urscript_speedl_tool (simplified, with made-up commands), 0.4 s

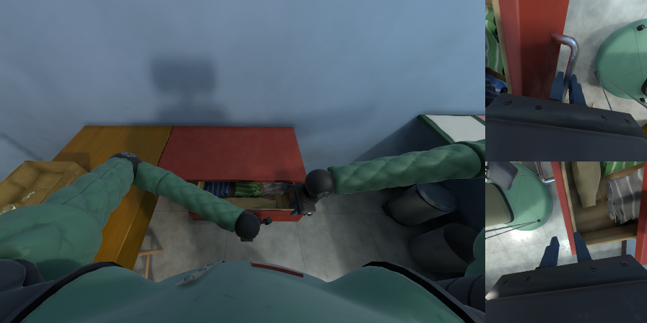R 205 642 256, -16 99 0, 1 1 100, 29. L 15 763 224, 0 96 28, -1 28 -96, 12. Base. Head 0 52. Camera 1434, 0 79 62, 100 0 0

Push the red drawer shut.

right: speedl(in_tool([0.000, 0.000, 0.000, 0.00, 0.00, 0.00]), a=5)
right: rq_move(187)
left: speedl(in_tool([0.000, -0.115, 0.035, 0.14, -0.01, 0.01]), a=5)
left: rq_move(255)
set_base([0.000, 0.000, 0.000])
set_head([0.00, 0.00])
